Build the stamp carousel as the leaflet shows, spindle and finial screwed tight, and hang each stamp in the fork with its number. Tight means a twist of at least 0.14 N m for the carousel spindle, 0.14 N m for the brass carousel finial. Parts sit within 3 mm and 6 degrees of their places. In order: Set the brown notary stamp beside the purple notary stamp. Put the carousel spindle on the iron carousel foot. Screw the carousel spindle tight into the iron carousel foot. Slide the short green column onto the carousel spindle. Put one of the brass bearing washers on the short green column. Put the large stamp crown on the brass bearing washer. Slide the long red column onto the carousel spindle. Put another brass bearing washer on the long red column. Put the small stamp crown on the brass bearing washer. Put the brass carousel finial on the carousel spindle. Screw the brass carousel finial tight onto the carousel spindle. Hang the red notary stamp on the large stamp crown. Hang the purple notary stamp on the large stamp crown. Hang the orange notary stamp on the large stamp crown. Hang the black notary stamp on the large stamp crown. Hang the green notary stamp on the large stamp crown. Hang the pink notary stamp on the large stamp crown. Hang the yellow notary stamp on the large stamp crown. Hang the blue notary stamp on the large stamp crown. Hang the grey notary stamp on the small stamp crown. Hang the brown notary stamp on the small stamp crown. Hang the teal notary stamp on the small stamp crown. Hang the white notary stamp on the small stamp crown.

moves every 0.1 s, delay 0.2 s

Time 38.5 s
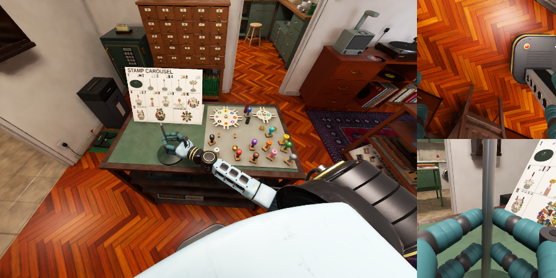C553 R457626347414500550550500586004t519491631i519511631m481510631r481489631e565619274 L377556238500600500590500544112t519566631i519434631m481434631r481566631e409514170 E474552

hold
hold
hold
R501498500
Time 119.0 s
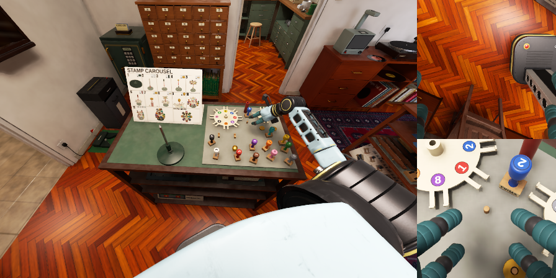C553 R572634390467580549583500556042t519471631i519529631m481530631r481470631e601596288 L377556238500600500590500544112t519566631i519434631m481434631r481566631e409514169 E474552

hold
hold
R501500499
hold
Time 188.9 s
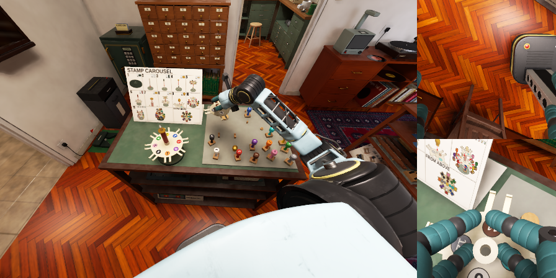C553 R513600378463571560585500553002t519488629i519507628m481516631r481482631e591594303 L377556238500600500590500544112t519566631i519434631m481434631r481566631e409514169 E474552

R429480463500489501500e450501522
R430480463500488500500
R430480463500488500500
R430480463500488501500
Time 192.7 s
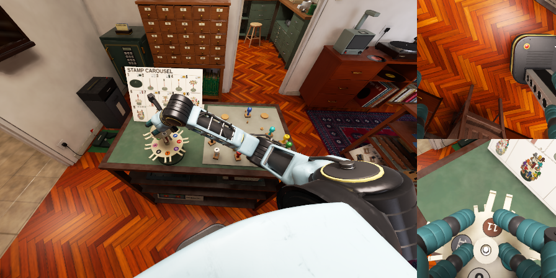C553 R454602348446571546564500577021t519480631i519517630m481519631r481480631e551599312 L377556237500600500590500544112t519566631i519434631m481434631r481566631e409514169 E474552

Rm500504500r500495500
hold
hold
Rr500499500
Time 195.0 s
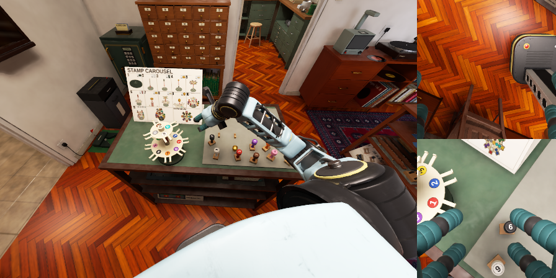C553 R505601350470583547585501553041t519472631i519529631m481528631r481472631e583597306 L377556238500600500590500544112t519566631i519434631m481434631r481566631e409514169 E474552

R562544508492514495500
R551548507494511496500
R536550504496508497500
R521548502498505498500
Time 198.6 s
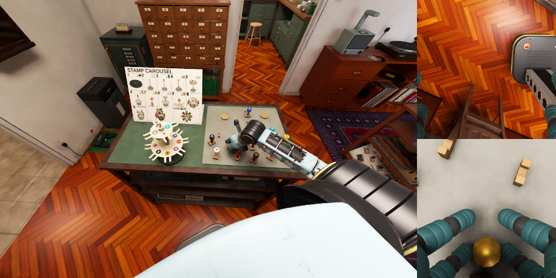C553 R537646354487591540595500532016t519484630i519516629m481520631r481480631e601599282 L377556238500600500590500544112t519566631i519434631m481434631r481566631e409514170 E474552

Ri500498500
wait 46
R501490499
R498479499
R488465499500497501500e498494515
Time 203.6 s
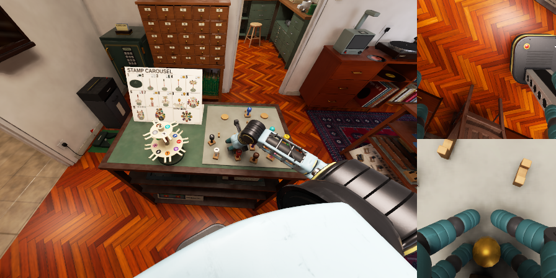C553 R537646354487591540595500532009t519487629i519511628m481519631r481480631e601599282 L377556238500600500590500544112t519566631i519434631m481434631r481566631e409514170 E474552

R474455499500493501500
R461448499500490500500
R452445499500487500500
R445444500500486500500
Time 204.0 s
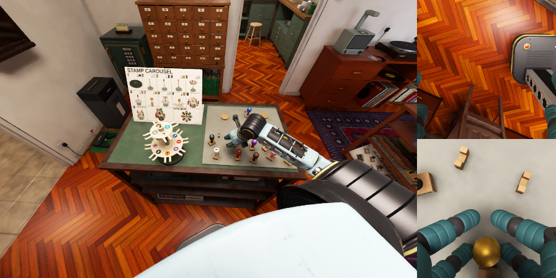C553 R533636354485591539594500534009t519487629i519511628m481519631r481480631e601597286 L377556238500600500590500544112t519566631i519434631m481434631r481566631e409514170 E474552

R441446499500485500500
R438449499500485501500
R436452498500485501500
R433456498500484501500e442482542
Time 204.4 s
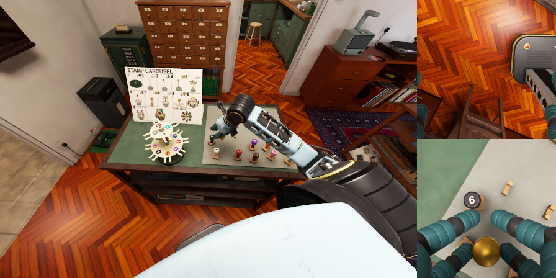C553 R515618354480591537588500548009t519487629i519511628m481519631r481480631e588599300 L377556238500600500590500544112t519566631i519434631m481434631r481566631e409514169 E474552

R431460497500484501500e443475539
R429464497500484501500e441474532
R428469497500484501500e438476523
R427474496500484501500e438476515
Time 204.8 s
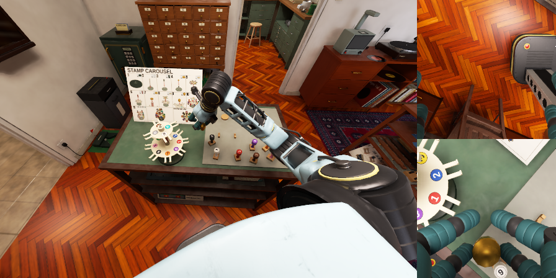C553 R492603354474591532577500563009t519487629i519511628m481519631r481480631e568594315 L377556238500600500590500544112t519566631i519434631m481434631r481566631e409514169 E474552

R429480495501485501500
R441487495501487502500
R457493495501490502500
R476497497
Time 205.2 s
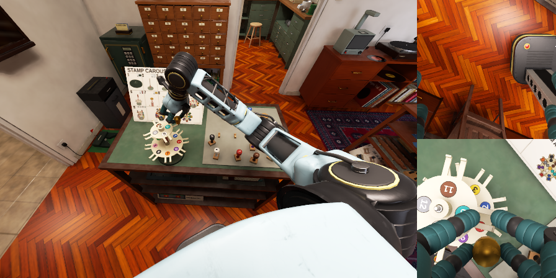C553 R471594353470591527566500575009t519487629i519511628m481519631r481480631e546585321 L377556237500600500590500544112t519566631i519434631m481434631r481566631e409514169 E474552

hold
R498500500
hold
hold
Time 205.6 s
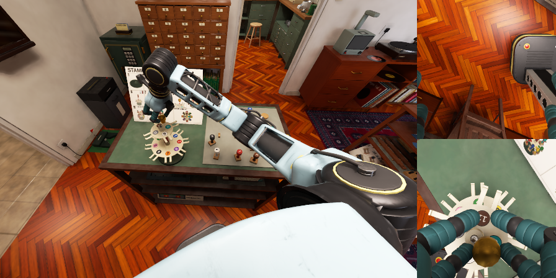C553 R456592351466591524558500582009t519487629i519511628m481519631r481480631e538582321 L377556237500600500590500544112t519566631i519434631m481434631r481566631e410514169 E474552

hold
hold
hold
R502499499
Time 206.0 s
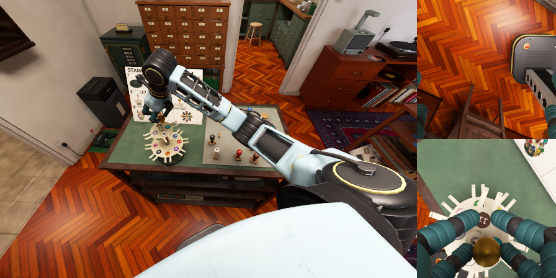C553 R455592351465591524557500582008t519487629i519511628m481519631r481480631e538582321 L377556237500600500590500544112t519566631i519434631m481434631r481566631e410514169 E474552

R500500497
R498500495
R497501494
R496501494
R497501494
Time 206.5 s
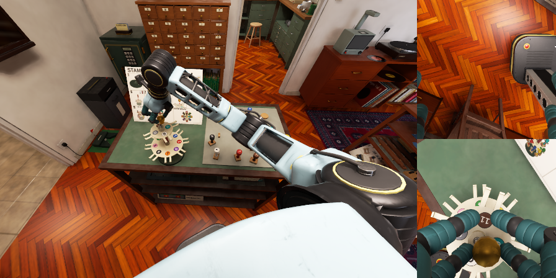C553 R455592350465591524558500582008t519487629i519511628m481519631r481480631e537582321 L377556237500600500590500544112t519566631i519434631m481434631r481566631e410514169 E474552

R497501494
R499501496
R500502498
R501503499
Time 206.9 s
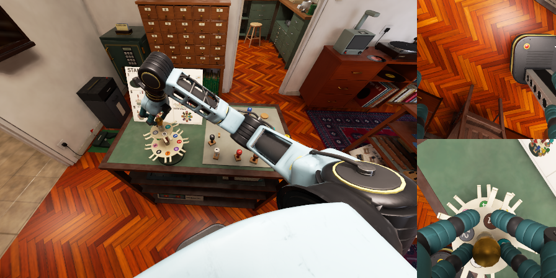C553 R453593349465591524558500582009t519487629i519511628m481519631r481480631e536583320 L377556237500600500590500544112t519566631i519434631m481434631r481566631e410514169 E474552

R501504499
R502504499
R502503499
R502503499
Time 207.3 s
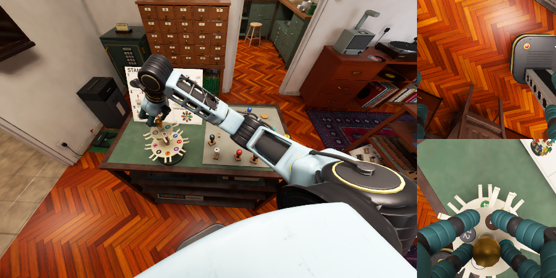C553 R453594349465591524558500582009t519487629i519511628m481519631r481480631e536583320 L377556237500600500590500544112t519566631i519434631m481434631r481566631e410514169 E474552

R501503499
R502499499
hold
hold
hold
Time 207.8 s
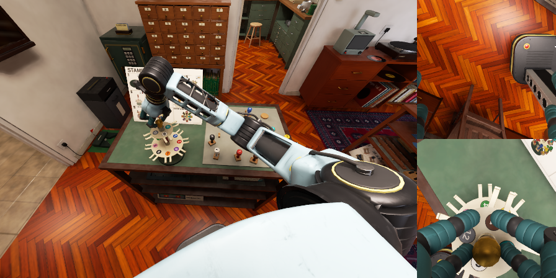C553 R453595349465591524558500582008t519487629i519511628m481519631r481480631e537584320 L377556237500600500590500544112t519566631i519434631m481434631r481566631e410514169 E474552

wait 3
Rt500498500i500503501m500493498r500507498
Rt500491501i500510502m500502499r500498499
Rt500485502i500517503m500509500r500491500
Rt500486501i500516502m500510500r500490500
Rt500491501m500509500
R501500500m500505500
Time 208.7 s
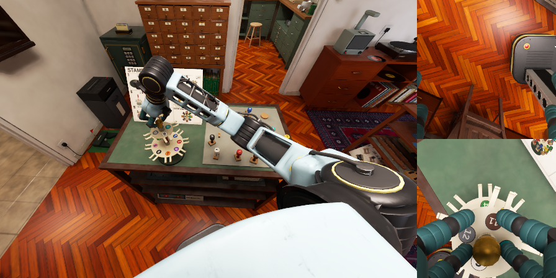C553 R453595348465591524558500582023t519479630i519519630m481522631r481478630e537584320 L377556237500600500590500544112t519566631i519434631m481434631r481566631e410514169 E474552

Rm500502500
hold
hold
hold
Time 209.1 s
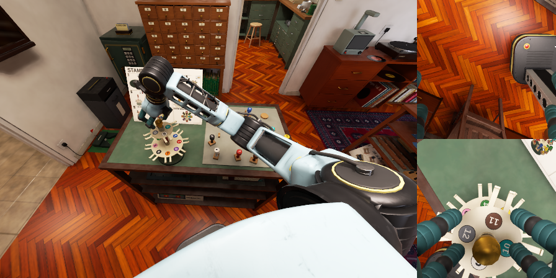C553 R453595349465591524558500582042t519471631i519529631m481530631r481470631e537584320 L377556237500600500590500544112t519566631i519434631m481434631r481566631e410514169 E474552

hold
hold
R502499500
hold
hold
R502499499
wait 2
R505490497
R507482495500498500500t500501500i500499500m500499500r500501500
R507478494500491499500t500504499i500494499m500494499r500506499
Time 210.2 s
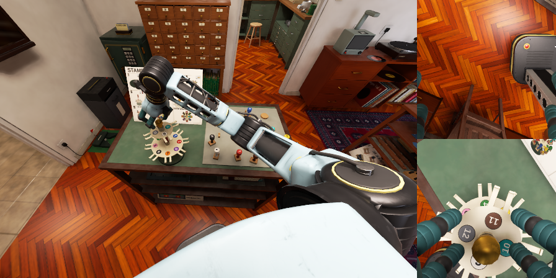C553 R453595348465591524558500582043t519471631i519529631m481530631r481470631e537584320 L377556237500600500590500544112t519566631i519434631m481434631r481566631e410514169 E474552

R505481493499482498500t500501500i500499500m500499500r500500501
R502488494499471497500r500500501
R498493494498463496500r500498501
R497497494498458496500
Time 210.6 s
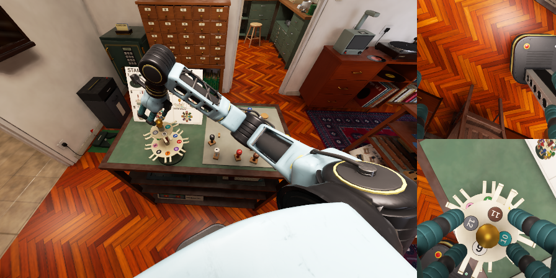C553 R455588346464591519546499589038t519473631i519527631m481527631r481473631e537582321 L377556237500600500590500544112t519566631i519434631m481434631r481566631e410514169 E474552

R496498494499457496500
R497499494500457497500e496478508
R497499493501457497500e495475508
R499499494501457496500e492474506
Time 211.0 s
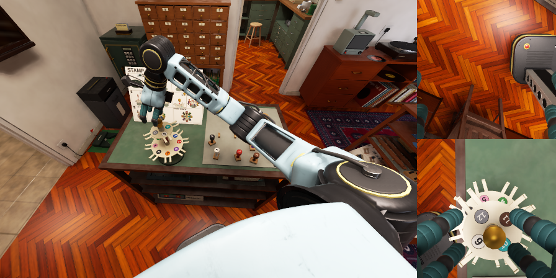C553 R453588344464593500500500600040t519472631i519528631m481528631r481471631e535577323 L377556237500600500590500544112t519566631i519434631m481434631r481566631e410514169 E474552

R500499494501456496500e489473504
R500499494502456497500e487475502
R500499494502457497500e487472501
R501499494503457497500e485475498
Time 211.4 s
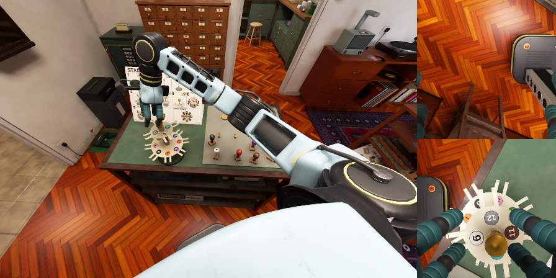C553 R452588342472595486456500590040t519472631i519528631m481528631r481471631e533569325 L377556237500600500590500544112t519566631i519434631m481434631r481566631e410514169 E474552

R502499494503457498500e485476497
R503499495504457498500e484477496
R502499495504457499500e484478495
R503499496504457499500e487479494
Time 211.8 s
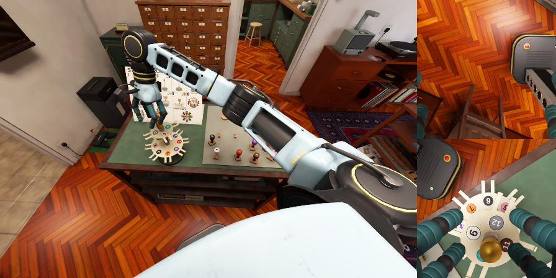C553 R453588340485596477417500556040t519472631i519528631m481528631r481471631e528560325 L377556237500600500590500544112t519566631i519434631m481434631r481566631e410514169 E474552

R503499497504457500500e487482494
R504499498505457500500
R504499498505456501500e491485495 Le499500502
R504500498505456501500e494488496
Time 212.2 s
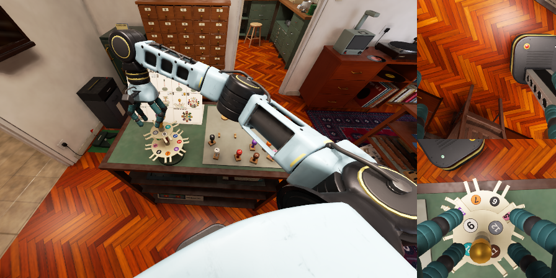C553 R453588339499598478400500502040t519472631i519528631m481528631r481471631e524553323 L377557237500600500590500544112t519566631i519434631m481434631r481566631e410514169 E474552

R504499500504457501500e494490496
R504499500504457502500e497494498
R503499501504457502500
R503500501503456503500
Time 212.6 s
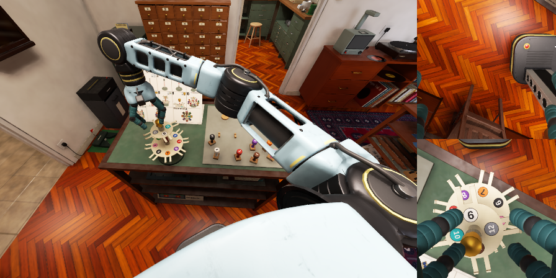C553 R454587339508599485412500452040t519472631i519528631m481528631r481471631e522549322 L377556237500600500590500544112t519566631i519434631m481434631r481566631e410514169 E474552

R502500502503456503500
R502500503502457504500
R501499504502457504500
R501499505501457504500
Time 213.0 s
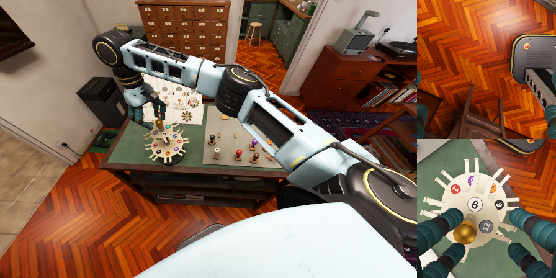C553 R455588339510599494448500415040t519472631i519528631m481528631r481471631e522548322 L377556237500600500590500544112t519566631i519434631m481434631r481566631e410514169 E474552

R500499504501457504500
R499500504500457505500e505496503
R498500504500457505500e505498502
R497500505499457505500e503499501
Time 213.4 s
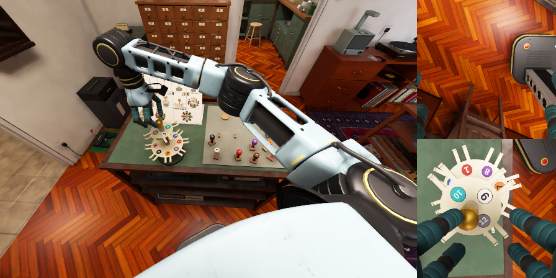C553 R454588341507600499496499400040t519472631i519528631m481528631r481471631e523548323 L377556237500600500590500544112t519566631i519434631m481434631r481566631e410514169 E474552

R497500505499459504500
R497504504499466503500
R498508502499475502500
R499508501499485502500
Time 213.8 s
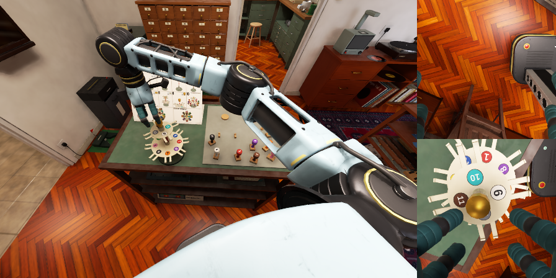C553 R453588343502600500545499411040t519472631i519528631m481528631r481471631e525548324 L377556237500600500590500544112t519566631i519434631m481434631r481566631e410514169 E474552

hold
hold
hold
R502499499
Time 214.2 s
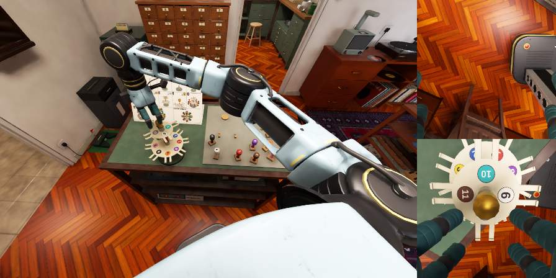C553 R452590344500600499560499420040t519472631i519528631m481528631r481471631e525549324 L377556237500600500590500544112t519566631i519434631m481434631r481566631e410514169 E474552

hold
R502503499501500500500t500501500i500499500m500499500r500501500
R502509499501499500500
R502515499
R502517500501499500500
R502514500t500511500i500489500m500489500r500512500
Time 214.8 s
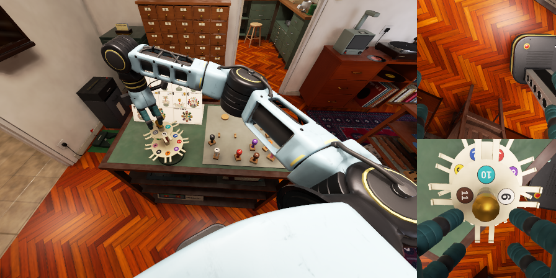C553 R452592344500600500560500420039t519472631i519528631m481528631r481472631e525550324 L377556237500600500590500544112t519566631i519434631m481434631r481566631e410514169 E474552

R502508499t500503500i500497500m500497500r500504499
Rt500509498i500486497m500486497r500515496
R502500499t500505500i500495500m500495500r500506500
Rt500505500r500504500
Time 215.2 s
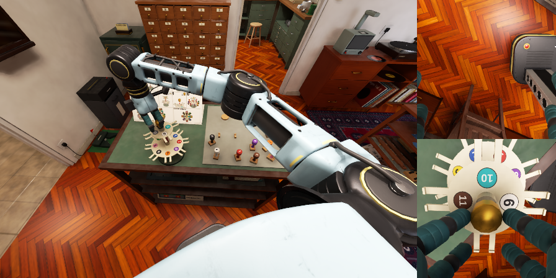C553 R452597344500600500561500421028t519478631i519522631m481522631r481478631e526552324 L377556237500600500590500544112t519566631i519434631m481434631r481566631e410514169 E474552

Rt500500501i500500501r500499501
Rt500508496i500487495m500490496r500510496
Rt500516493i500475489m500478490r500521490
Rt500521490i500469484m500472485r500528485
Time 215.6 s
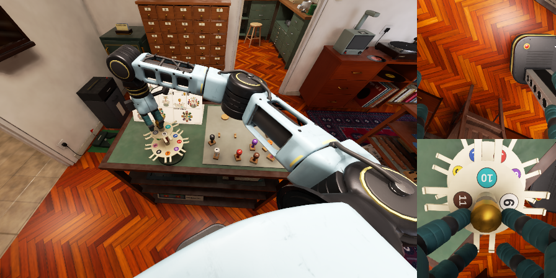C553 R452597344500600501561500421025t519480632i519520631m481517631r481483631e526552324 L377556237500600500590500544112t519566631i519434631m481434631r481566631e410514169 E474552

Rm500480489r500520489
R501499500500507500500t500521492i500468484m500483491r500517491
R500499502500520500500
R499499505500537500500
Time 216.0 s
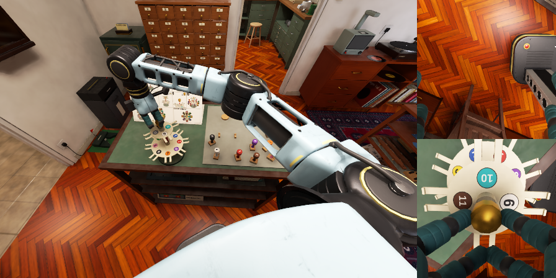C553 R452597344500600500561500421021t519481630i519519630m481505626r481495626e526553324 L377556237500600500590500544112t519566631i519434631m481434631r481566631e410514169 E474552

R499499508500553500500e494497496
R500499510500564500500e493497496
R502499511501570500500t500520492i500470485m500485491r500516491e494498497
R505499510501572500500e499499499
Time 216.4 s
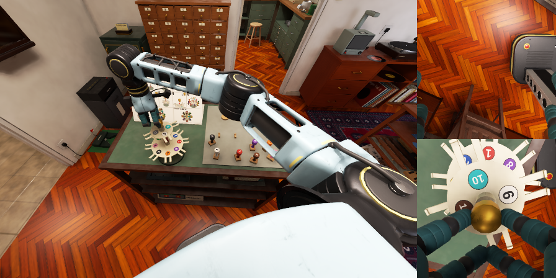C553 R451597346501600500519500402021t519482630i519518631m481505627r481495627e524553324 L377556237500600500590500544112t519566631i519434631m481434631r481566631e410514169 E474552

R507499509501573500500t500518493i500471486m500486492r500514492
R509499508500573500500i500472486
R511499507500573500500i500472487m500487493
R512499505500572500500r500513493
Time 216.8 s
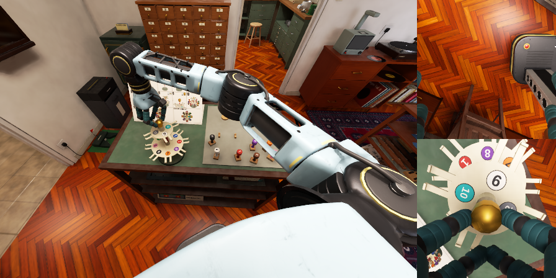C553 R452597349501600500439500421021t518482630i519519631m481505627r481495627e524552323 L377556237500600500590500544112t519566631i519434631m481434631r481566631e410514169 E474552

R513499503500572500500
R513500500500572500500e510504505
R513500498500573500500e513504505
R513499495500573500500e513505505
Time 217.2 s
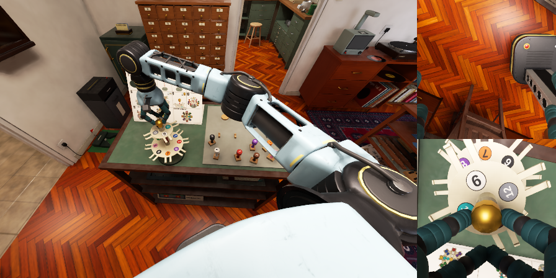C553 R456597351500600499400500494021t518482630i519519631m481506627r481495627e526554324 L377556237500600500590500544112t519566631i519434631m481434631r481566631e410514169 E474552

R512499493500573500500t500517493i500473487m500488493e513507504
R510500491500573500500e510508503
R508500489500573500500e508508502
R506500488499573500500e505505502
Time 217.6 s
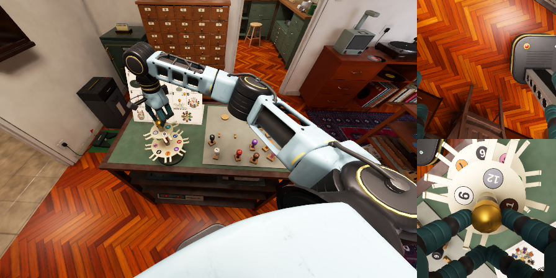C553 R459597350500600500431500572021t518482630i519519631m481506627r481495627e531556326 L377557237500600500590500544112t519566631i519434631m481434631r481566631e410514169 E474552

R503500488499572500500e501507500
R501499488499572500500e499507499
R498499488500572500500i500472486m500487492e496506498
R496500489500573500500
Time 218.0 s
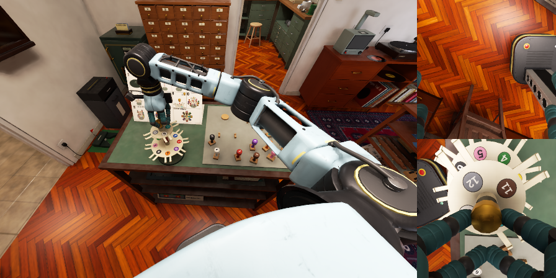C553 R460597346500600500509500600021t518482630i519519631m481506627r481495627e533558327 L377556237500600500590500544112t519566631i519434631m481434631r481566631e410514169 E474552

R494500491500573500500
R494500493500567500500
R494499495500557500500t500518493i500471486m500486492r500514492
R496500497500540500500t500509497i500485494m500493496r500507496
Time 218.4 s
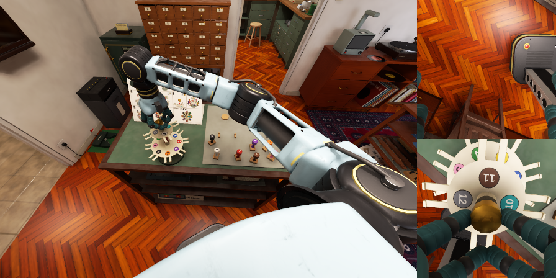C553 R459597343500600500581500558021t518481630i519519631m481506626r481495627e532560326 L377556237500600500590500544112t519566631i519434631m481434631r481566631e410514169 E474552

R498499498500523500500t500501500i500501500m500501500r500499500
Rt500498500i500502500m500502500r500498500
Rt500496500i500504500m500504500r500496500
R502500499t500491500i500508500m500513502r500486502
